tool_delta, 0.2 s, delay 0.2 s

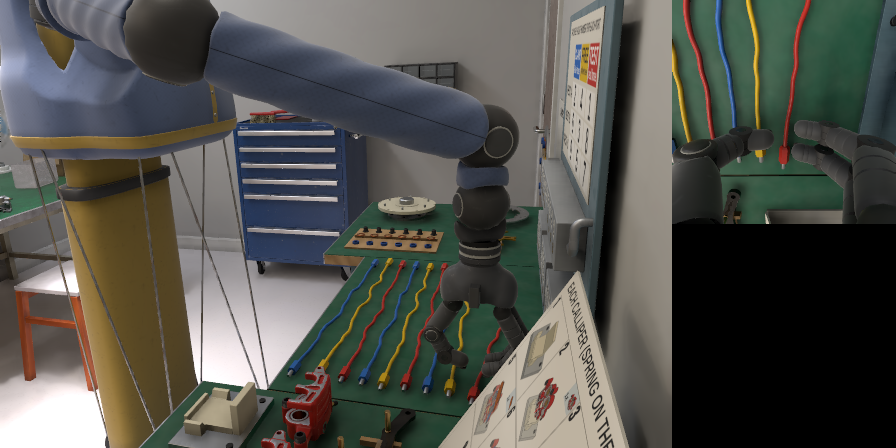R 195 470 756, -1 100 -2, 93 0 -37, 21, tips 0 -23 159, 15 21 160, -15 20 160. Base. Camera 499, -1 29 96, 100 5 0

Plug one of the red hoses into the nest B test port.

R499504525500499505491t500504498i500495499m500495499 B500500500
